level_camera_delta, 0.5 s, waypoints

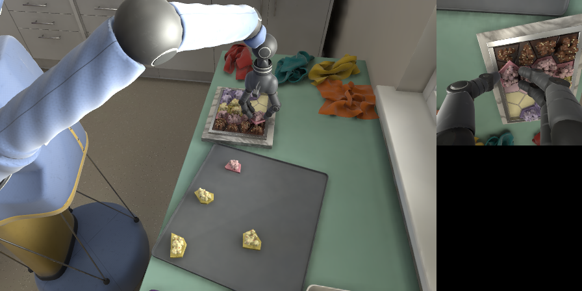R 124 751 869, 0 100 0, -92 0 40, 36, tips 0 -30 176, 15 28 178, -15 30 178. Base. Camera 835, -2 73 69, 100 3 0

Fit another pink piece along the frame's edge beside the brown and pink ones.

R500483501500500500486t500508497i500496499m500493498 B500500500
